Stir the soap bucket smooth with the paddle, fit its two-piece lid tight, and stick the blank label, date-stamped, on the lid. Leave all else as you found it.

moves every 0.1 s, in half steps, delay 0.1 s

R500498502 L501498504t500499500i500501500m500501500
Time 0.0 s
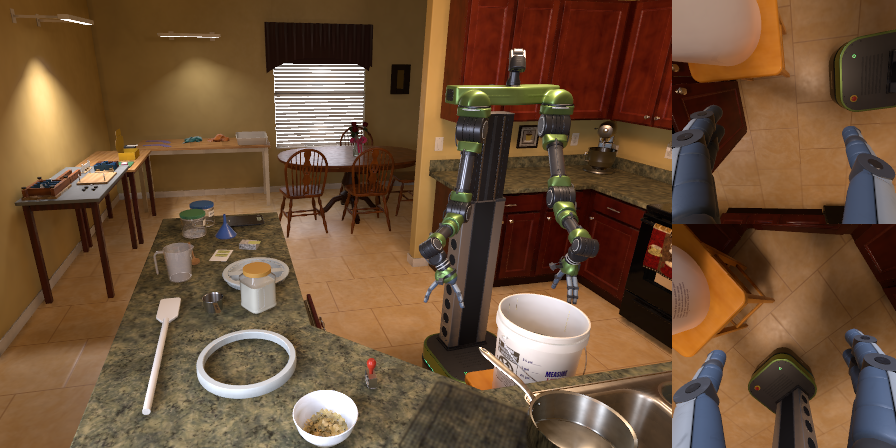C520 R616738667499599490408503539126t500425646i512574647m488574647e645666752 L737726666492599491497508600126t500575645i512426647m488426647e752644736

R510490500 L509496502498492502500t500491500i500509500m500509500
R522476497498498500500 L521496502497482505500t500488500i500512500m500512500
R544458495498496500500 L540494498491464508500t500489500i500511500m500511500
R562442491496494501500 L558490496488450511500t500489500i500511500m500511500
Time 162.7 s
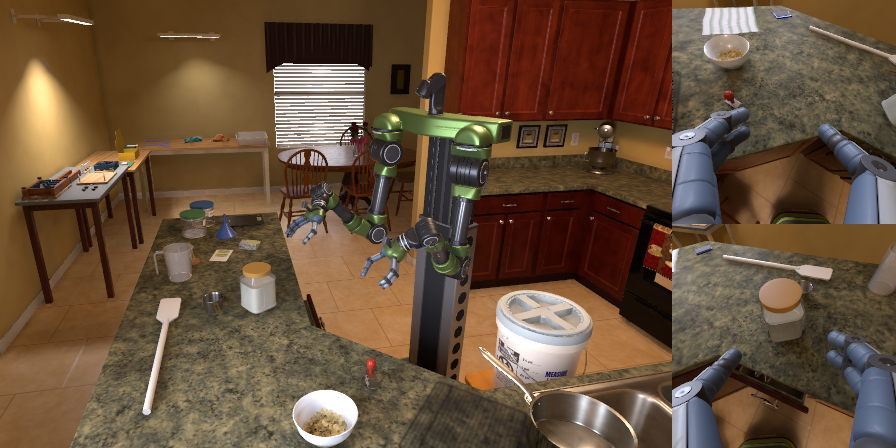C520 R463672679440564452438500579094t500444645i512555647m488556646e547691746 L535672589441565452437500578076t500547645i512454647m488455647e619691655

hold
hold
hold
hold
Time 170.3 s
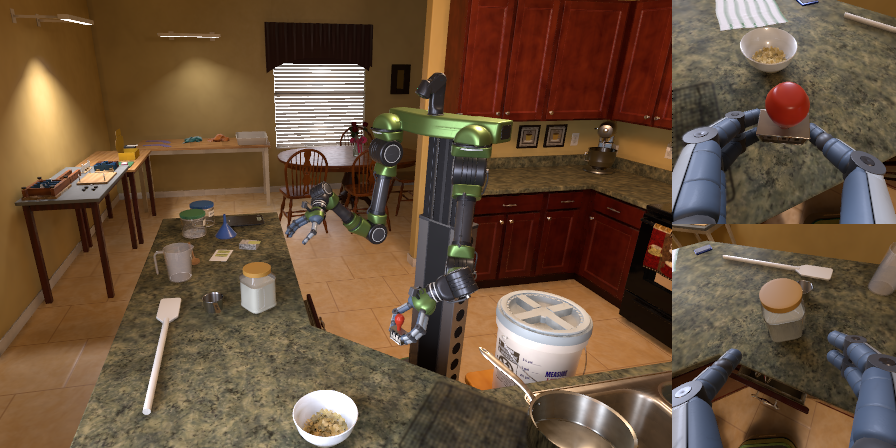C520 R463672678440564453438500579094t500444645i512555647m488556646e547691746 L554684536444568453436500577043t500530644i512469647m488469647e616682625

L601406554498420502500
L591426555500426502500
L572446550500440500500
L553464540500454500500
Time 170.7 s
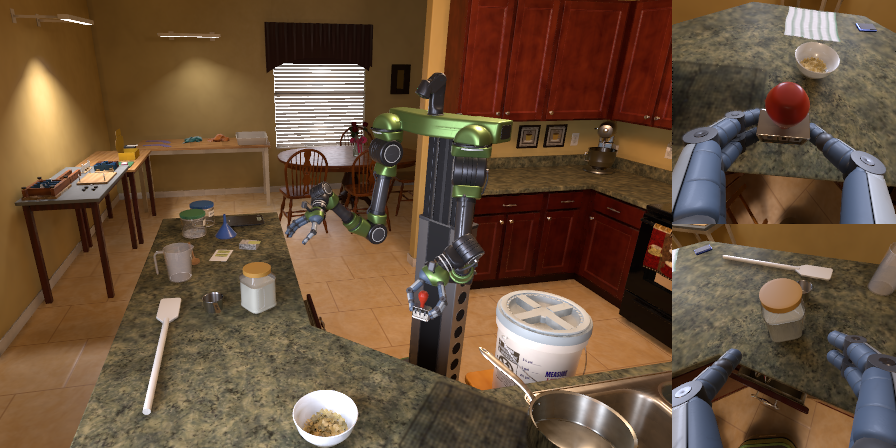C520 R463672679440564452438500579094t500444645i512555647m488556646e547691746 L569672543465567435412500548043t500530644i512469647m488469647e620687636

L532480526498472500500
L517490513
L508496507
hold
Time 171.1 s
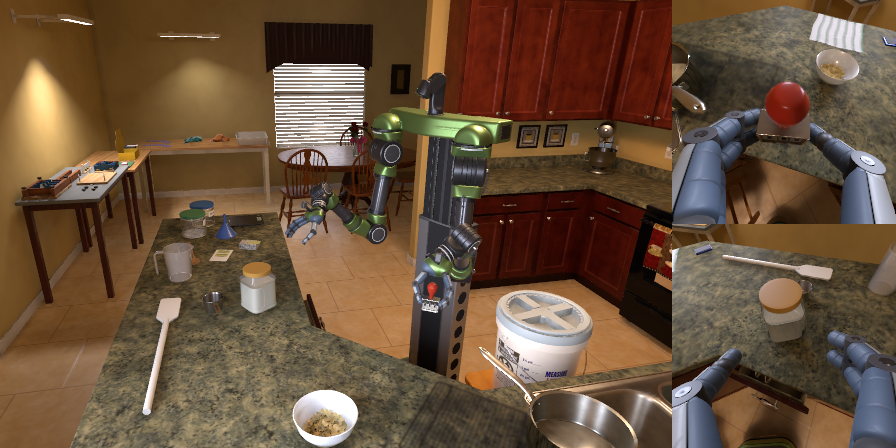C520 R463672679440564452438500579094t500444645i512555647m488556646e547691746 L574669547475567430406500533043t500530644i512469647m488469647e621689642

hold
hold
B502500497
B508500488
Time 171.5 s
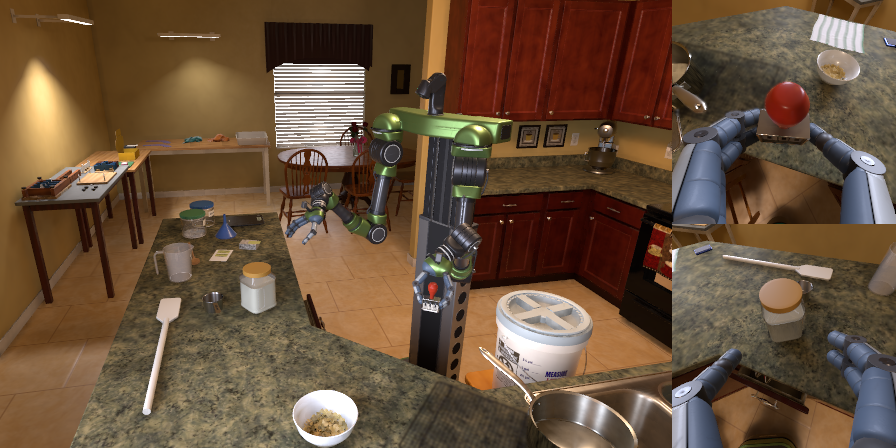C520 R463672679439564453438500579094t500444645i512555647m488556646e547691746 L574669547475567430406500533043t500530644i512469647m488469647e620689643

B518500474
B528500461
B536500449
B543500439
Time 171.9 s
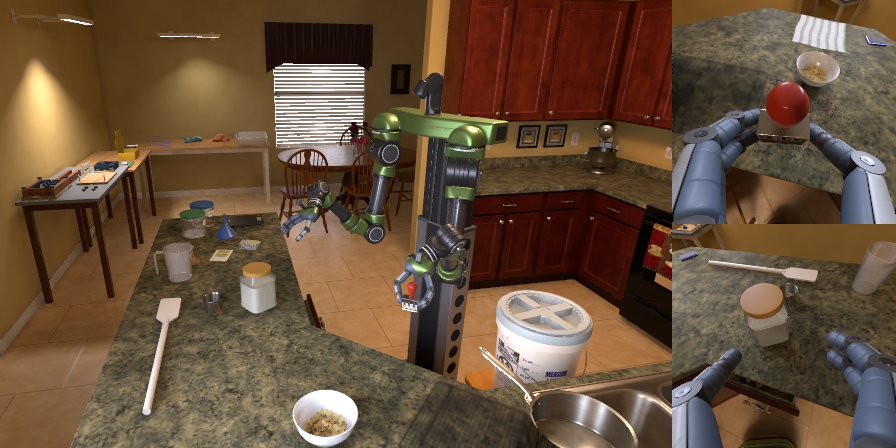C520 R454671686435564458445500584094t500444645i512555647m488556646e543691746 L554669545469567432409500541043t500530644i512469647m488469647e610689638

B548499431
B552499426
B553498423
B553498423
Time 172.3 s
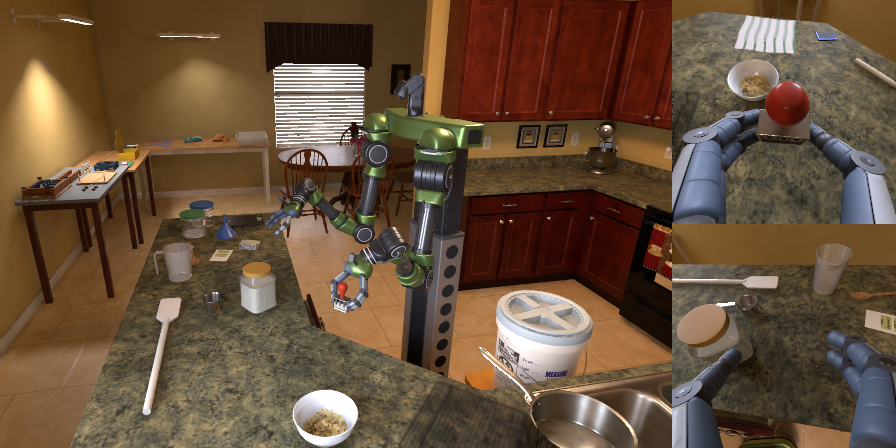C520 R433672705429564472463500593094t500444645i512555647m488556646e534691746 L501669547456567440419500559043t500530644i512469647m488469647e578689627

B551498426
B548499431
B543500438
B536500448
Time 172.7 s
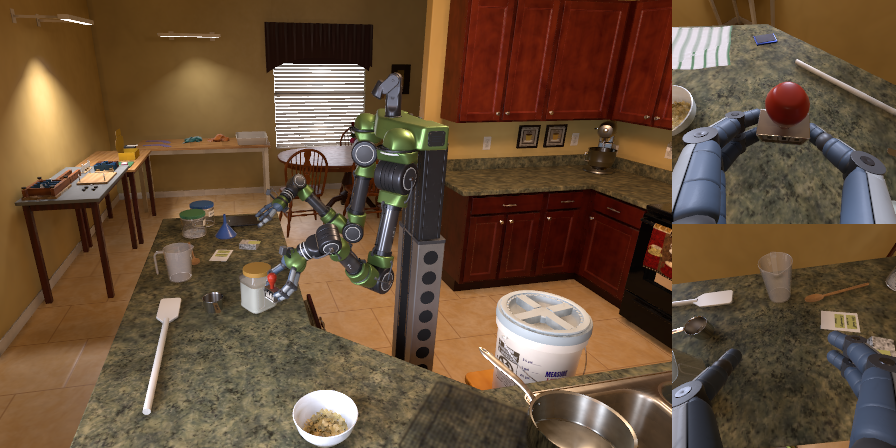C520 R416672731424564488484500599094t500444645i512555647m488556646e524691749 L449669562445567451433500575043t500530644i512469647m488469647e541689623

B528500459
B519500472
B509500486
B501505491
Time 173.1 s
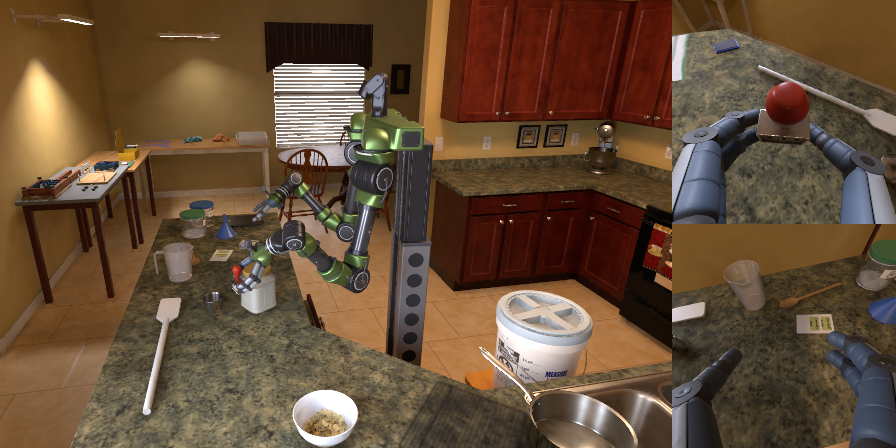C520 R410672745423564496495500600094t500444645i512555647m488556646e518691752 L425669573440567457442500581043t500530644i512469647m488469647e520689625

B498516481
B497531463
B496544448
B496552438
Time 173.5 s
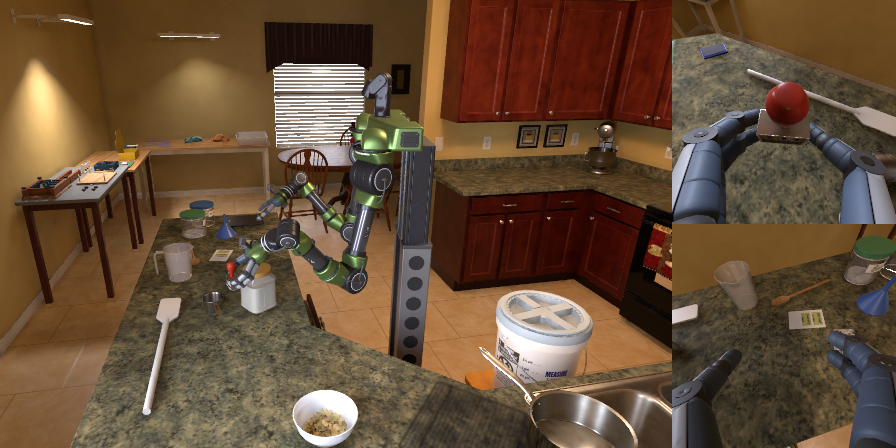C520 R416672749423564501502501600094t500444645i512555647m488556646e522691748 L418668576436567461448500586043t500530644i512469647m488469647e516689621

B497556433
B497554434
Lt500472490m500526491 B496548441
B497538453
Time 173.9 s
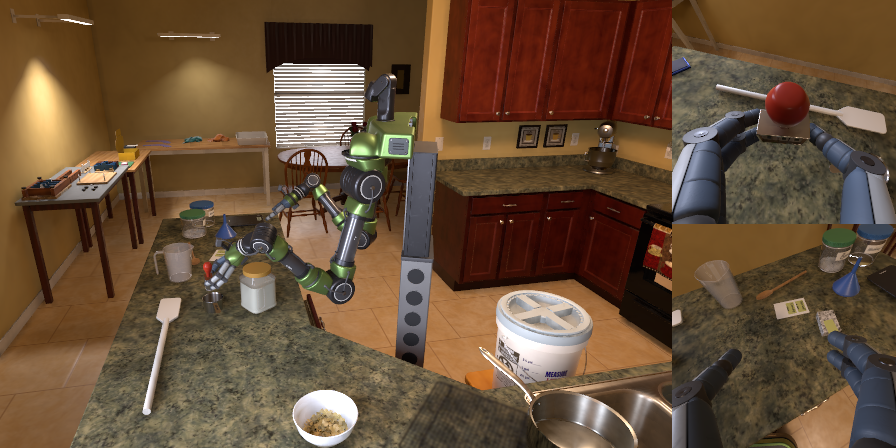C520 R431672748425564518523500597094t500444645i512555647m488556646e536691726 L397670579430567476467500594043t500530644i512469647m488469647e501689604

B498525469
B499510486
hold
hold
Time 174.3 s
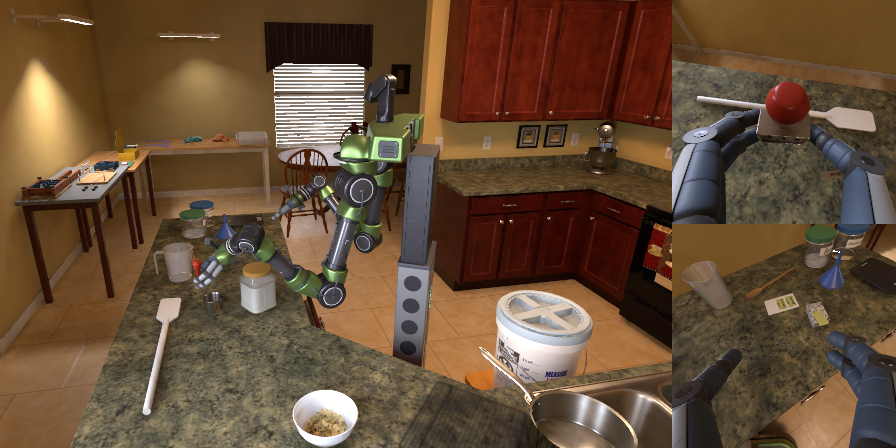C520 R435672749426564522529500596094t500444645i512555647m488556646e539691720 L392670582429567480473500596043t500530644i512469647m488469647e497689600

hold
hold
hold
hold
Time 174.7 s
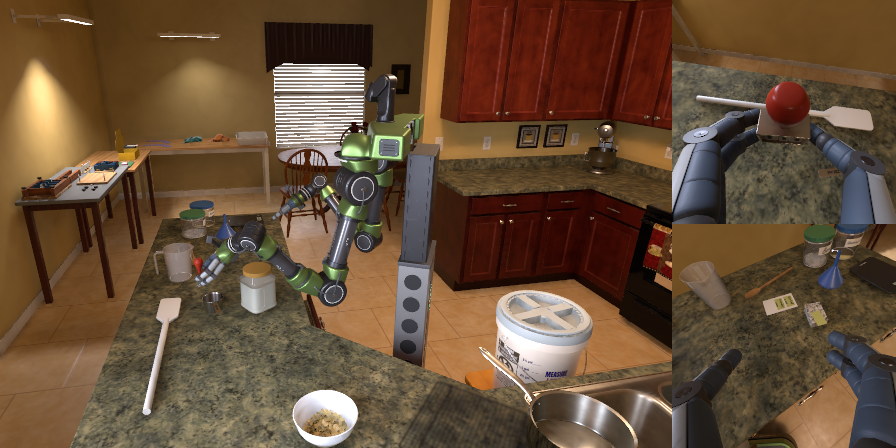C520 R436672751426564522528500596094t500444645i512555647m488556646e539691721 L392669584428567480473500596043t500530644i512469647m488469647e497689601

hold
hold
hold
R500494502500500502500 L502496479
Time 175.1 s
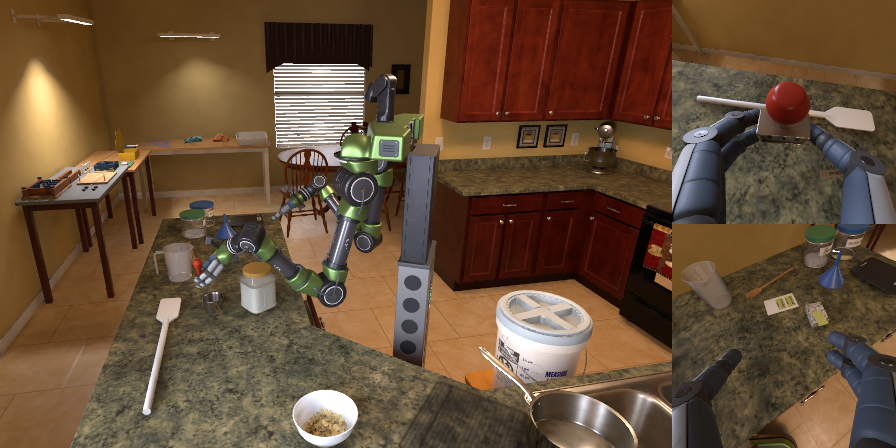C520 R436672750426564522528500596094t500444645i512555647m488556646e539691720 L392669583428567480473500596043t500530644i512469647m488469647e497689600

R498488500501500504500 L498494451500498500500
R496482501502500508500 L492492414500496500500
R496478501502500510500 L489492388500492500500
R494476501504500509500 L488490364500488500500
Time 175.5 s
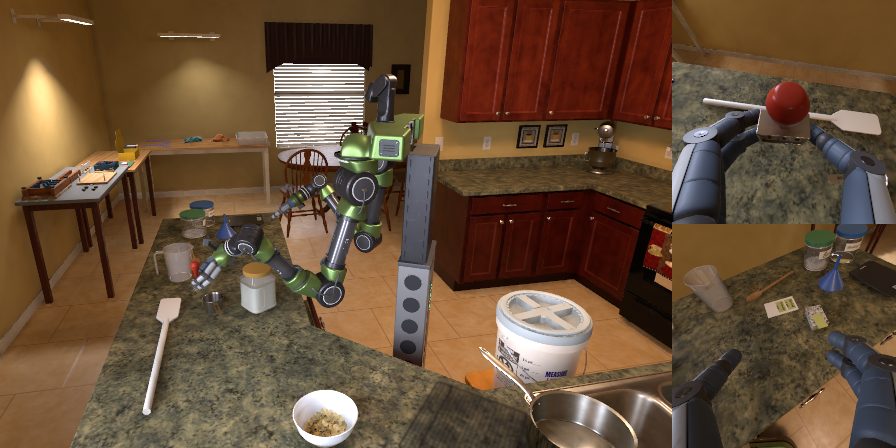C520 R435670750425562522528500596094t500444645i512555647m488556646e539691721 L391669575429567479472500596043t500530644i512469647m488469647e496688598

R493472504504500511500 L487488348500484500500
R491468504505500513500 L485486340500480500500
R491466504503500514500 L484486336500476500500
R489464504503500516500 L484486336498472500500
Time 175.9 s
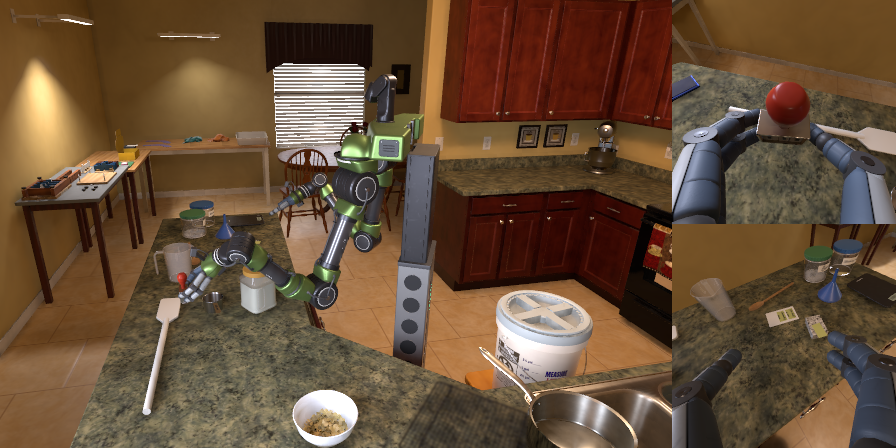C520 R433666751421557523528500596094t500444645i512555647m488556646e538691721 L388667551431567473464500593043t500530644i512469647m488469647e489685589

R489460506504500518500 L486486335498470500500
R487458507506500517500 L484484336498466500500
R487456507506498517500 L484484336498464500500
R487456507506498517500 L484484336498460500500
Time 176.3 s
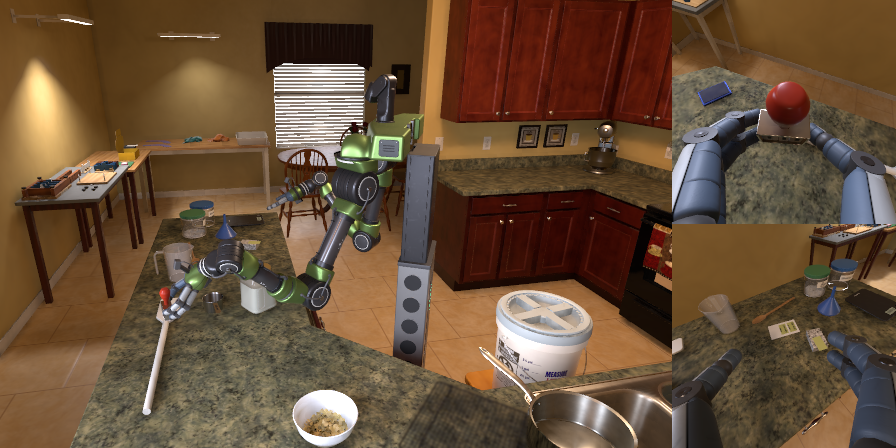C520 R431660751417549525528500596094t500444645i512555647m488556646e537691722 L385665524436567462449500586043t500530644i512469647m488469647e483679578

R487458507504500518500 L484486336498458500500
R489462506504500518500 L484484336500454500500
R489464506503500516500 L483484338498452500500
R491468506505500513500 L483484338498448500500
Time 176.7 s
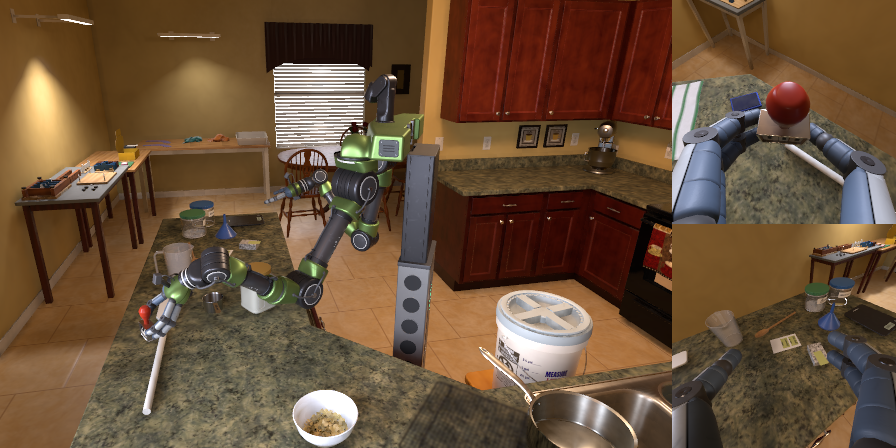C520 R428653752412541525528500596094t500444645i512555647m488556646e536690723 L382664497447567449431500572043t500530644i512469647m488469647e477671567

R493472506502500512500 L481484342498448500500
R493476506502500512500 L482484353498448502500
R495480505502500510500 L484484366498452502500
R497482505502500508500 L488488392498460500500
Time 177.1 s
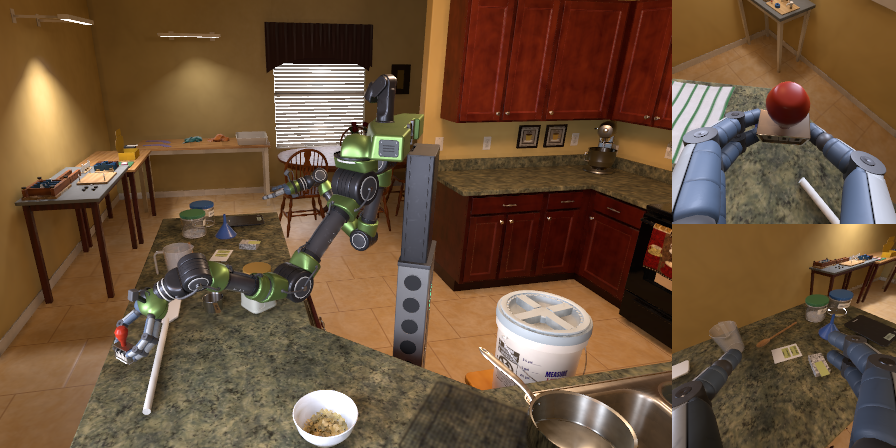C520 R426648752410534526528500596094t500444645i512555647m488556646e534690724 L379662471463567436413500550043t500530644i512469647m488469647e470660557

R499484504501500506500 L491488420498470500500
L496492454498482500500
R501494504
R503496504500500502500
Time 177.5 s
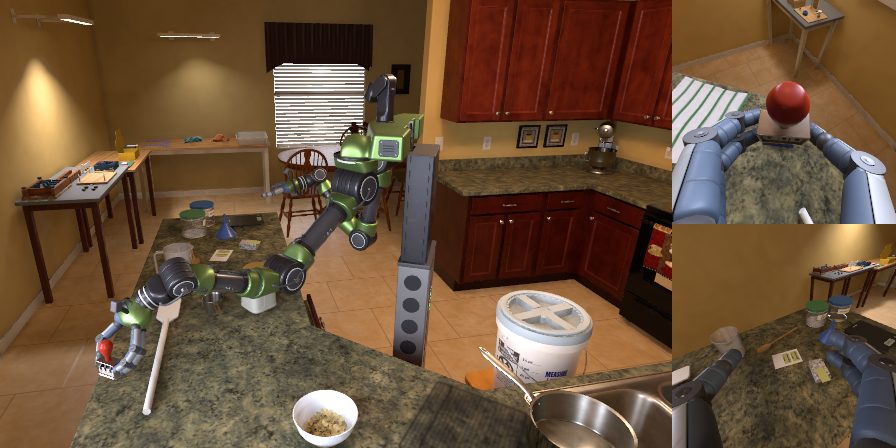C520 R426646753409531526528500596094t500444645i512555647m488556646e534690724 L378661458474567431406500535043t500530644i512469647m488469647e465650551

R502498502
hold
hold
R502502502 L502500502
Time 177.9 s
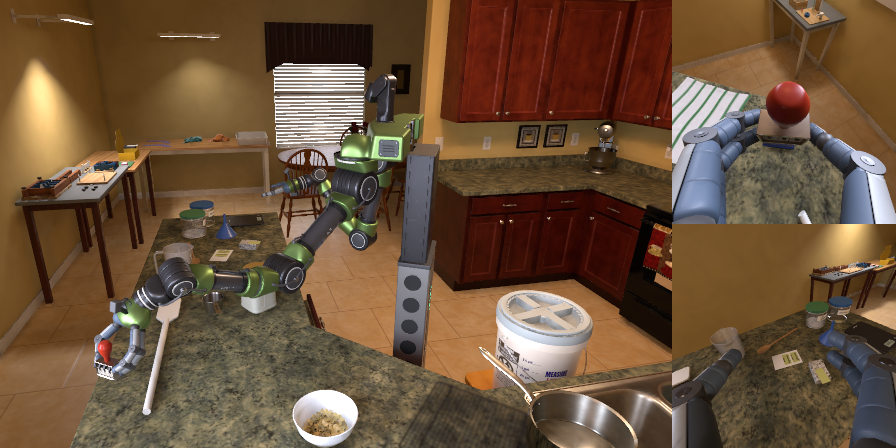C520 R425646753409531526528500596094t500444645i512555647m488556646e534690724 L378661458474567430406500535043t500530644i512469647m488469647e465649551

R502510502e498510500 L502508502e498508500
R503524504e498524500 L502520502t500472491i500526491e498522500
R505538503e498540500 L502536502e498538500
R504552501e500550500 L502548502e498550500
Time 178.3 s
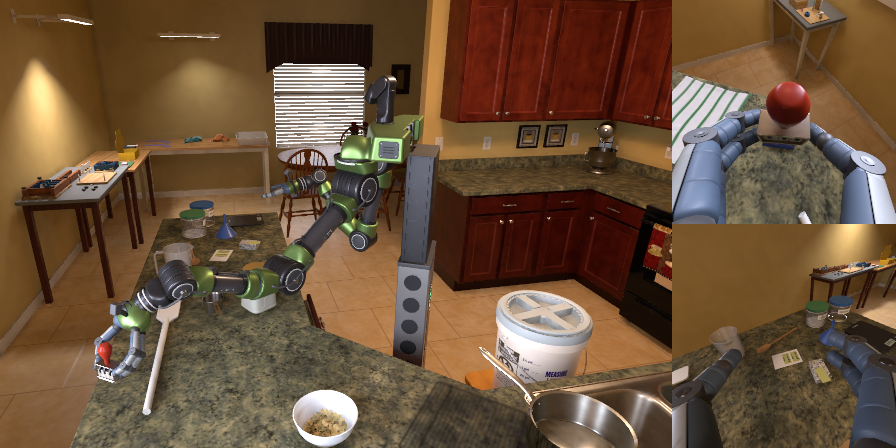C520 R425648753409531526528500596094t500444645i512555647m488556646e534691724 L378663458474567430406500535043t500530645i512470646m488470647e465650551

R502564502e505558497 L502562502e500558502
R502566502e505558497 L502564502e500560502
R502562502e502558498 L505560503e500558502
R504558501e500556500 L505554503e498556500
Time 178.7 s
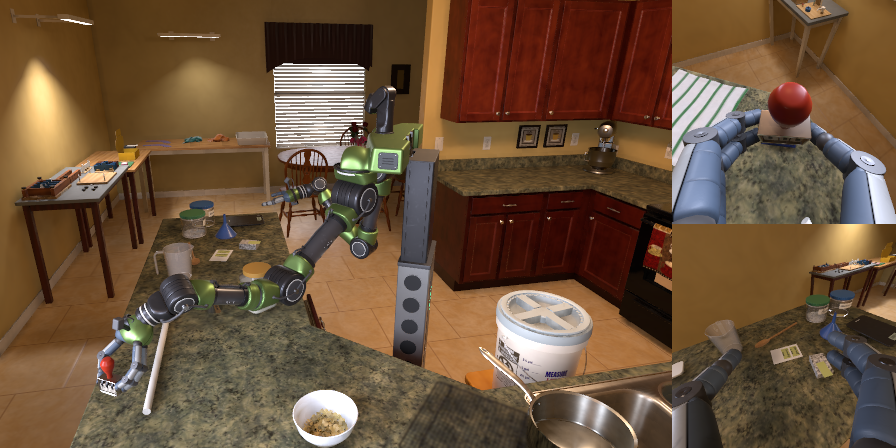C520 R425658753409531526528500596094t500444645i512555647m488556646e535700723 L377673458474567430406500535044t500531645i512470646m488470646e465659551

R504556501e498556500 L505554503e498556500
R504556501e498556500 L502554502e498556500
R502556502e498558500 L502554502e498556500
R502558502e498558500 L502554502e498556500
